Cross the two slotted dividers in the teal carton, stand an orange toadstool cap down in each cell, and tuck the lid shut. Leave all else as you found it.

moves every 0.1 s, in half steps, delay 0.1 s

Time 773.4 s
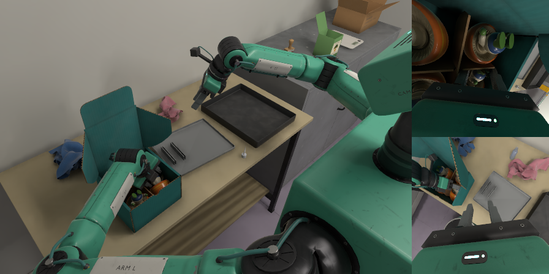C542 R497652455453588503511503599035e610629475 L465712426521588543553453570048e440649311

L503500500500498500497
hold
L501498499499500501497
hold
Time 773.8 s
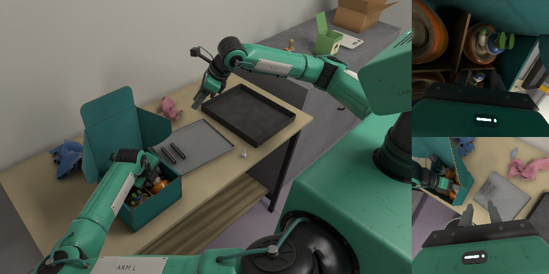C542 R497652455453588503511503599035e610629475 L465712426521588543553453571043e440649311

L501498499501500501497
hold
L501498499500500500500
L501498499500500500496
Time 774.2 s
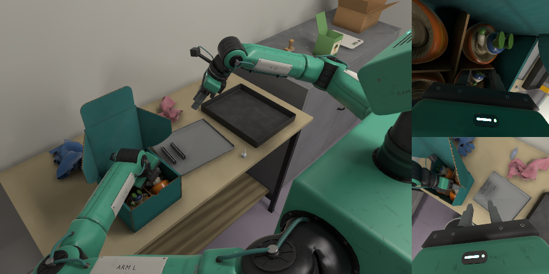C542 R497652455453588503511503599035e610629475 L465712426520588543553453570042e440649311

L501498499500500500509
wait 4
L501496496499500501500
L501494496497500503500
L503492497497500506500
L504492496497498506500
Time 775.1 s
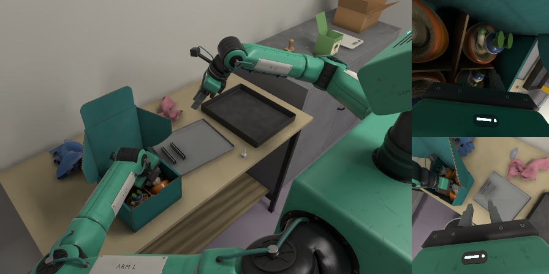C542 R497652455453588503511503599035e610629475 L465711426518589542554455571042e440648311

L503492494497498506509
L503492494500498506500
L504490493501498504500
L506488492503498503500
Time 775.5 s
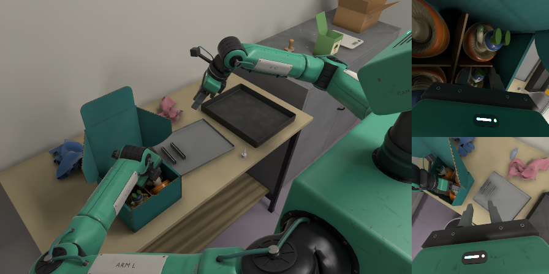C542 R497652455453588503511503599035e610629475 L465710425514590542555458572041e439647311

L506488492503498503500e496492496
L506488492503498503509
L506488492504498504500
L506490492
